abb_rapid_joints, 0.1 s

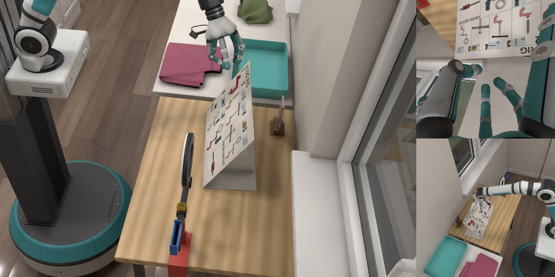R joints -5 23 89 -31 50 1, 717 -46 1194, 38 -37 -85, 89 39 24, 30, tips 0 -23 146, 112 -36 130, 14 18 146, -13 18 147, -113 -37 129. Torso joints 744. Base. Camera 680 -1218 2045, -1 69 -72, 100 6 4
MoveAbsJ [-4.6,22.7,89.1,-31.1,50.0,1.2], vmax, fine, tool0;
g_MoveTo 29.8;
Set_thumb [0.0,-23.3,146.4];
Set_index [112.1,-36.3,130.0];
Set_middle [13.8,18.4,146.3];
Set_ring [-13.1,18.1,146.7];
Set_little [-113.1,-36.9,128.8];
Set_torso [743.6];
Set_base [0.0,0.0,0.0];

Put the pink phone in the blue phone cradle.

MoveAbsJ [-4.6,23.0,88.8,-31.1,50.0,1.2], vmax, fine, tool0;
g_MoveTo 30.0;
Set_index [113.6,-36.7,129.2];
Set_middle [13.7,18.1,146.3];
Set_ring [-13.2,18.4,146.8];
Set_little [-113.0,-36.9,128.8];
Set_base [16.4,7.6,-1.2];
